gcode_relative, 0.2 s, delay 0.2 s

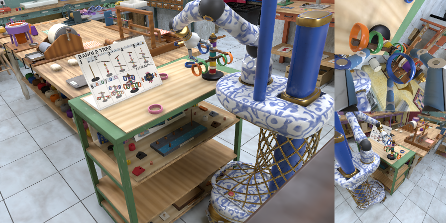R 407 12 1045, 1 -70 -71, 0 -71 70, 100, tips 0 -59 147, 50 29 147, -50 29 146. Base. Camera -625 1105 1560, 67 -53 -51, -65 -75 -7

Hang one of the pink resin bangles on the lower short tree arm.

G91 G1 X0.4 Y3.8 Z0.1 A0.0 B0.0 C0.0 S100.1
